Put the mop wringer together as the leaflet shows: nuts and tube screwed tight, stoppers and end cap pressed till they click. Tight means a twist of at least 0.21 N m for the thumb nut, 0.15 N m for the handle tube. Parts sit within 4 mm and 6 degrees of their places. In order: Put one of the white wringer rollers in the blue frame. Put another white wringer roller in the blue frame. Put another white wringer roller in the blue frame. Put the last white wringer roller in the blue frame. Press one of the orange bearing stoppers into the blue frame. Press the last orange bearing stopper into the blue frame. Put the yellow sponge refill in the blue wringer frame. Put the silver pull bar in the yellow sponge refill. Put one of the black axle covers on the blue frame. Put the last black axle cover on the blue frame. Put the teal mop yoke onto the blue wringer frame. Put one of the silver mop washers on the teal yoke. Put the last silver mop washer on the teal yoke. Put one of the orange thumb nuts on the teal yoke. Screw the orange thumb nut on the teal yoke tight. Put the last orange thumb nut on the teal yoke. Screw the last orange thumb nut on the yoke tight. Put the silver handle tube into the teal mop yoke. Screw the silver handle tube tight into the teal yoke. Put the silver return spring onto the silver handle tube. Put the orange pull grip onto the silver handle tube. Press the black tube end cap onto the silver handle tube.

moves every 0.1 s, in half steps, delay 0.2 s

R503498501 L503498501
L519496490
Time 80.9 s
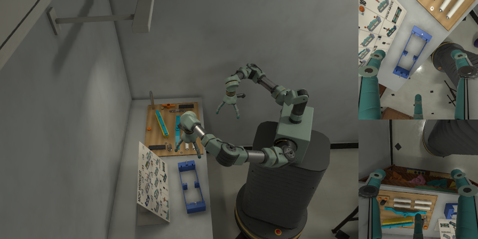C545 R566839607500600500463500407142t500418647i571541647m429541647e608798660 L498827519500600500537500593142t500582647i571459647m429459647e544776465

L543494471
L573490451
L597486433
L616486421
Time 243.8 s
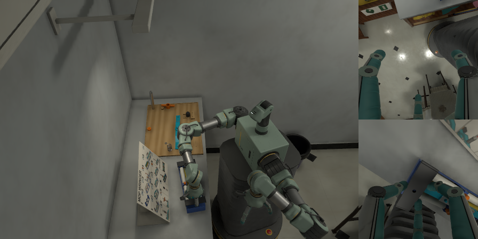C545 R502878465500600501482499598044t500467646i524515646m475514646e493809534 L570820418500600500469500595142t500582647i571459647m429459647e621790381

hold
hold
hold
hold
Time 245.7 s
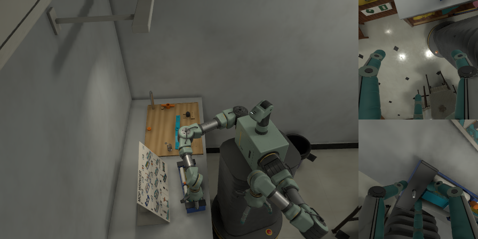C545 R502885464500600500482500598045t500466647i525515646m475515646e493813533 L570820418500600500469500595142t500582647i571459647m429459647e621790381

R499442513500504500500i506503500m494503500
R495424529500508500500t500499499i505502500
R488418561500510500500t500501500
R483420593500512500500t500502500
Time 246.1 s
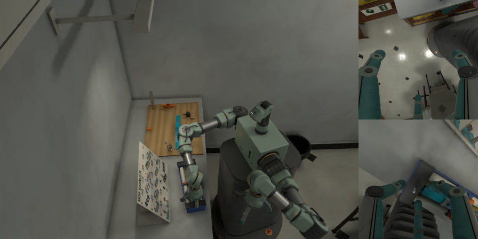C545 R502878465500600500483500599056t500461647i530518646m470517646e492808535 L570820418500600500469500595142t500582647i571459647m429459647e621790381

R477432621500514500500
R474442635500516500500t500502500i499499501m501499501
R471454641500518500500t500503499i496498499m504498499
R471460641500518500500t500503500i498499500m502499500
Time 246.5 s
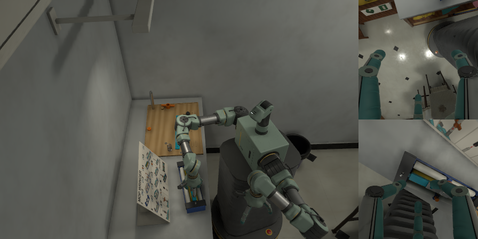C545 R499866481499600500491500600058t500463647i532519646m468518646e488799553 L570820418500600500469500595142t500582647i571459647m429459647e621790381

R470466642502518499500i497498500m503499500e495492638
R468470644502520499500t500506499i494496499m506496499e505494641
R466476645502520499500t500501500i500500501m500500501
R464478644502522499500t500504499i496498499m504498499
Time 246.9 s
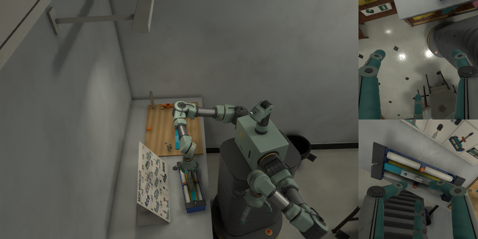C545 R494860501499600500500500600052t500466646i529517646m470517646e486796571 L570820418500600500469500595142t500582647i571459647m429459647e621790381

R461484644502522499500t500502501i498499501m501499501
R459488645500522500500t500501500i497499499m502499499
R456492644500520500500t500504499i493496498m507496498
R456494644500522500500t500504500i497498500m503498500
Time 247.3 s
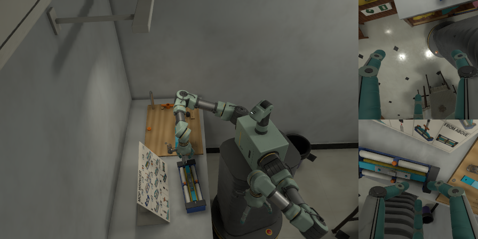C545 R488856526500600500513500599043t500470646i525515646m474515646e490796596 L569820418500600500469500595142t500582647i571459647m429459647e621791381

R459498645502522499500m502499501
R465502646502522499500t500499501i501501501m499501501
R469508645500520500500t500503499i495497499m505497499
R475512646501520502500t500501500i499499500m502499500
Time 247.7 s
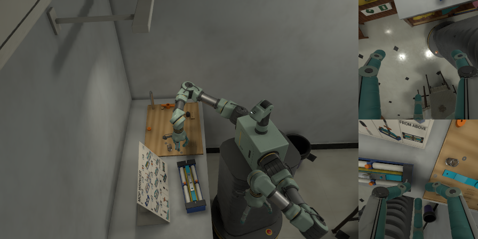C545 R481855550500600500525500597035t500474646i522513646m478513646e499797618 L569820418500600500469500595142t500582647i571459647m429459647e621791381

R482516646501518502500t500506498i494496498m506496498
R487520648503518501500t500498501i502501501m498501501
R495524648502518499500t500499501
R498530645502518499500
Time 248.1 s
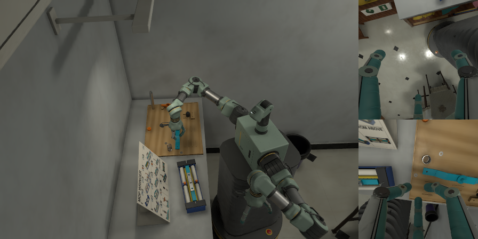C545 R475858578500600499537501593027t500477645i518510645m482511645e515803639 L569820418500600500469500595142t500582647i571459647m429459647e621791381

R501534643500516500500
R504540636501514502500
R503548620501512502500
R504554600
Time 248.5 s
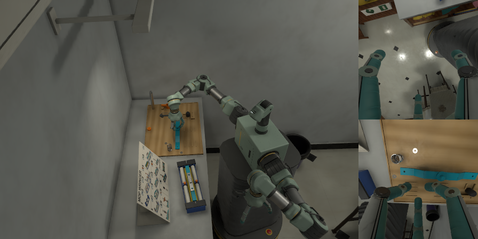C545 R475863602500600499547500588033t500475647i521512646m479512646e529810650 L569820418500600500469500595142t500582647i571459647m429459647e621791381

R502558568502506499500
R503556541
R502538518
hold
